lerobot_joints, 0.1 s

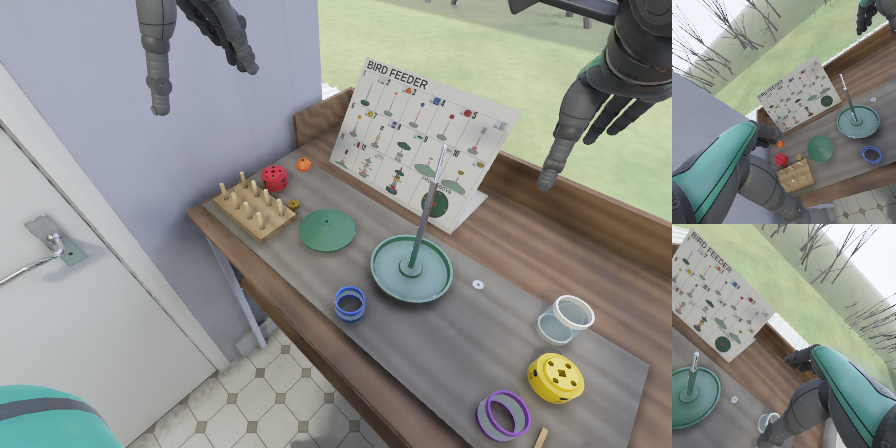R joints 111 13 -81 67 -107 88 -127, 583 2 1308, 0 0 -100, 100 0 0, 96, tips 15 -12 123, 21 106 124, 4 106 125, -13 107 122, -28 104 102. L joints 17 114 24 108 112 -84 27, 373 345 1389, 0 0 -100, -100 0 0, 96, tips 15 12 123, 21 -106 124, 4 -106 125, -13 -107 122, -28 -104 102. Torso joints 365. Base. Camera 174 34 1538, 54 39 -74, 58 -82 -1
{"right_j1.pos": 111.0, "right_j2.pos": 12.9, "right_j3.pos": -81.3, "right_j4.pos": 67.0, "right_j5.pos": -107.3, "right_j6.pos": 87.7, "right_j7.pos": -126.9, "right_grip.pos": 100, "right_thumb_x.pos": 14.9, "right_thumb_y.pos": -12.0, "right_thumb_z.pos": 123.1, "right_index_x.pos": 21.1, "right_index_y.pos": 105.6, "right_index_z.pos": 124.2, "right_middle_x.pos": 3.9, "right_middle_y.pos": 106.3, "right_middle_z.pos": 125.3, "right_ring_x.pos": -12.6, "right_ring_y.pos": 106.7, "right_ring_z.pos": 121.6, "right_little_x.pos": -28.2, "right_little_y.pos": 104.3, "right_little_z.pos": 102.2, "left_j1.pos": 16.7, "left_j2.pos": 114.2, "left_j3.pos": 24.1, "left_j4.pos": 108.4, "left_j5.pos": 111.5, "left_j6.pos": -83.6, "left_j7.pos": 26.7, "left_grip.pos": 100, "left_thumb_x.pos": 15.0, "left_thumb_y.pos": 12.0, "left_thumb_z.pos": 123.1, "left_index_x.pos": 21.1, "left_index_y.pos": -105.7, "left_index_z.pos": 124.2, "left_middle_x.pos": 4.0, "left_middle_y.pos": -106.2, "left_middle_z.pos": 125.3, "left_ring_x.pos": -12.5, "left_ring_y.pos": -106.9, "left_ring_z.pos": 121.5, "left_little_x.pos": -28.1, "left_little_y.pos": -104.4, "left_little_z.pos": 102.2, "t1.pos": 365.2, "forward.pos": 0.0, "left.pos": 0.0, "turn_left.pos": 0.0}

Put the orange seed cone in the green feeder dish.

{"right_j1.pos": 111.2, "right_j2.pos": 12.0, "right_j3.pos": -81.4, "right_j4.pos": 66.3, "right_j5.pos": -107.4, "right_j6.pos": 87.8, "right_j7.pos": -126.9, "right_grip.pos": 100, "right_thumb_x.pos": 14.9, "right_thumb_y.pos": -12.0, "right_thumb_z.pos": 123.1, "right_index_x.pos": 21.1, "right_index_y.pos": 105.6, "right_index_z.pos": 124.3, "right_middle_x.pos": 3.9, "right_middle_y.pos": 106.3, "right_middle_z.pos": 125.3, "right_ring_x.pos": -12.6, "right_ring_y.pos": 106.7, "right_ring_z.pos": 121.6, "right_little_x.pos": -28.2, "right_little_y.pos": 104.3, "right_little_z.pos": 102.2, "left_j1.pos": 17.1, "left_j2.pos": 113.5, "left_j3.pos": 23.7, "left_j4.pos": 108.1, "left_j5.pos": 111.2, "left_j6.pos": -83.9, "left_j7.pos": 26.2, "left_grip.pos": 100, "left_thumb_x.pos": 15.0, "left_thumb_y.pos": 12.0, "left_thumb_z.pos": 123.1, "left_index_x.pos": 21.1, "left_index_y.pos": -105.7, "left_index_z.pos": 124.2, "left_middle_x.pos": 4.0, "left_middle_y.pos": -106.2, "left_middle_z.pos": 125.3, "left_ring_x.pos": -12.5, "left_ring_y.pos": -106.9, "left_ring_z.pos": 121.5, "left_little_x.pos": -28.1, "left_little_y.pos": -104.4, "left_little_z.pos": 102.2, "t1.pos": 365.2, "forward.pos": -0.5, "left.pos": 6.4, "turn_left.pos": -0.2}
